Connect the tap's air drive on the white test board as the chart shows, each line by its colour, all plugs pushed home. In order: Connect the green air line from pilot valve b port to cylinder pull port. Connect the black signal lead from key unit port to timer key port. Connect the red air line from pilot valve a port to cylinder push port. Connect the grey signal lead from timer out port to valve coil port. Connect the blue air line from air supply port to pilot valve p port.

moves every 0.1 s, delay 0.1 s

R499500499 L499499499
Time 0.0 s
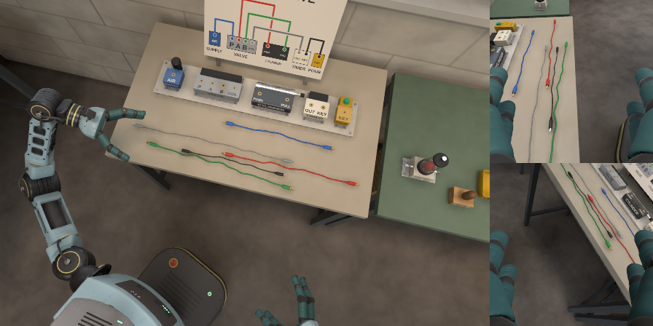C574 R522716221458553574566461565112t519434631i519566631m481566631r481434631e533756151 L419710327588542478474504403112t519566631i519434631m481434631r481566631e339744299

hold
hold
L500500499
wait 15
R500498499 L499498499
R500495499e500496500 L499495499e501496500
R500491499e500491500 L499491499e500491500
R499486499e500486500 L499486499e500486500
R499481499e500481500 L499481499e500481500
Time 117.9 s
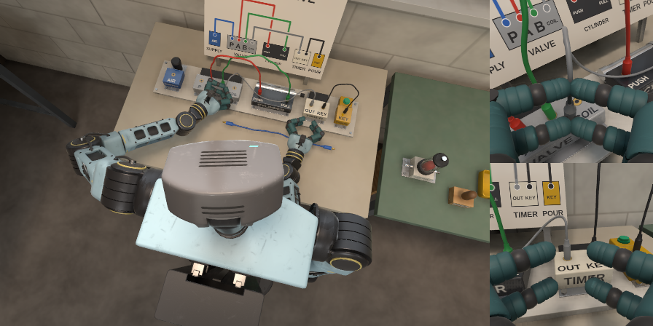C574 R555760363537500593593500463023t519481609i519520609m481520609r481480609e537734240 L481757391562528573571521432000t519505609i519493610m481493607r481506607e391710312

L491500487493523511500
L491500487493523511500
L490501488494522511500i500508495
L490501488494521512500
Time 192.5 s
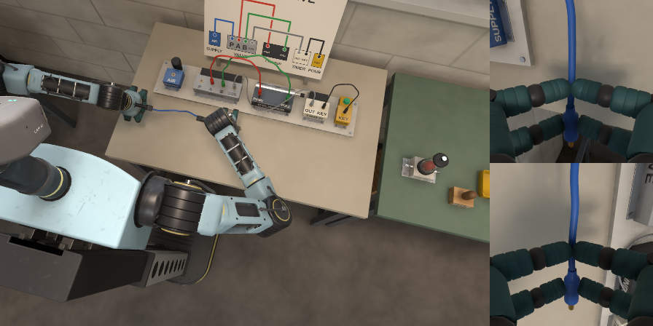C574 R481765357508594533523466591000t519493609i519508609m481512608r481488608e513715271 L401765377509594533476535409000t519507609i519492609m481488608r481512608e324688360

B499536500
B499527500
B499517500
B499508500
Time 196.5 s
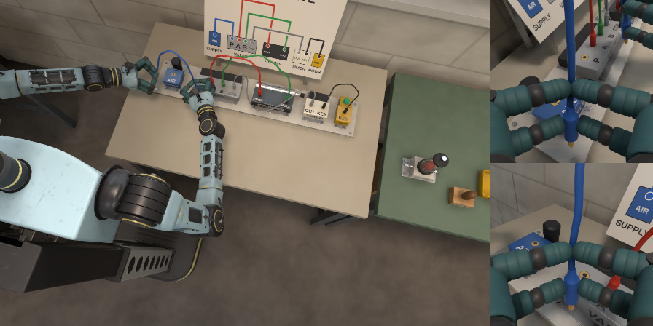C574 R453755396469521593593487534000t519493609i519508609m481512608r481488608e470732269 L421755404588537531527515405000t519507609i519492609m481488608r481512608e309702358

R500503515508525504500 L511502513502487485500
R501503515508525504500 L509503513502486486500
R501503514508525504500 L508504513502485486500
R502503514507525504500 L508505513502485486500
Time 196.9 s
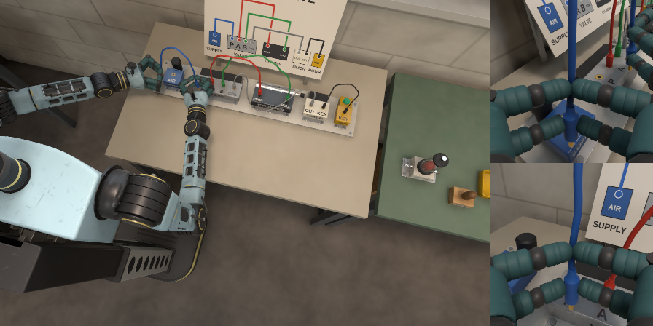C574 R454756402494512599599490507000t519494609i519508609m481512608r481488608e457736271 L426755409588522543542511410000t519507609i519492609m481488608r481512608e315715350

R502504513507525504500 L508505512502485486500
R503505513507524504500 L508506511502485486500
R504505513507523504500 L507506510501486487500
R504505512506520504500 L507507509501488489500
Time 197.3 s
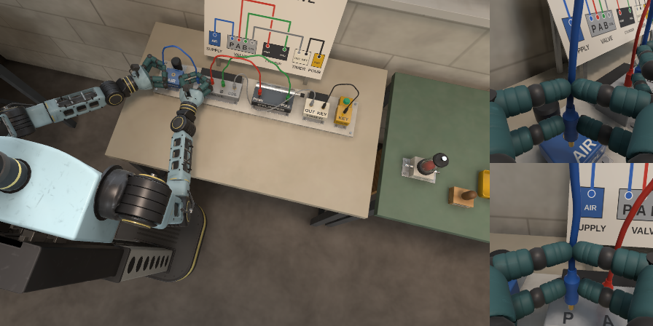C574 R456757406521504598598496479000t519494609i519508609m481512608r481488608e446737277 L428757413582508557556505418000t519507609i519492609m481488608r481512608e323724341

R504506514505515502500 L509509510501491492500
R505508515503509501500 L511510511
R504506511 L510507508
R503503506 L506504504
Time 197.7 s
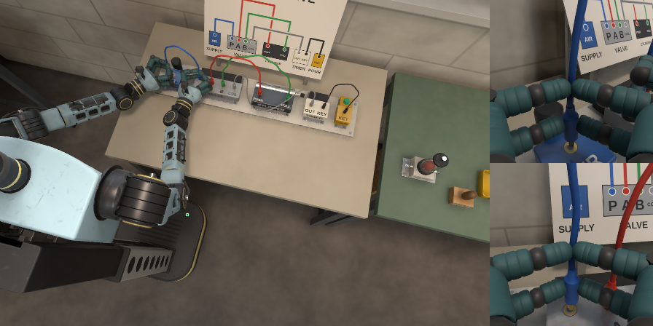C574 R458760411536500593593500464000t519494609i519508609m481512608r481488608e443736286 L431760417577500564564500423000t519507609i519492609m481488608r481512608e333726339

L502501501500499500500
hold
hold
hold
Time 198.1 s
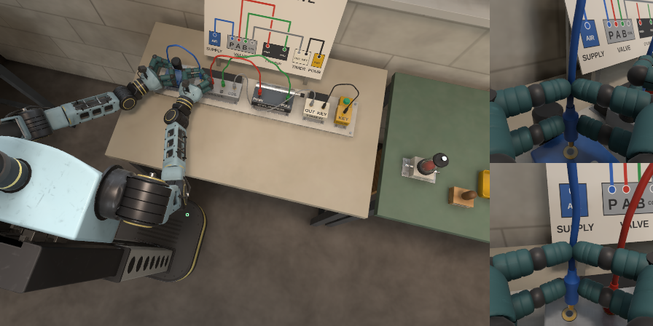C574 R458760412537500593593500463000t519494609i519508609m481512608r481488608e443735289 L432760418576500565565500424000t519507609i519492609m481488608r481512608e337725340

L500499499
R499501499 L500500499
R498503498 L498501497
R497504498 L497503497
R498504499 L497504498
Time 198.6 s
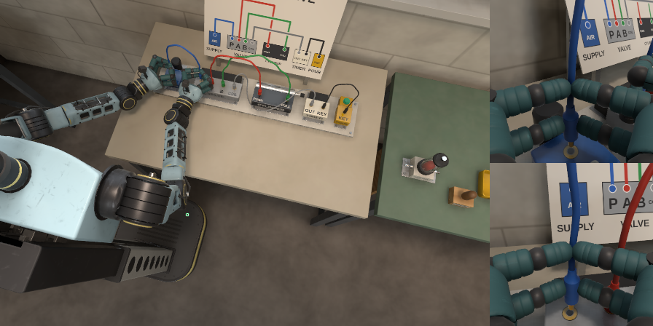C574 R458761412537500593593500463000t519494609i519508609m481512608r481488608e443735289 L432761418576500565565500424000t519507609i519492609m481488608r481512608e337725340

R499504501 L499504499
R500504501 L501504500
R501504501 L501504500
R500505500 L501504499
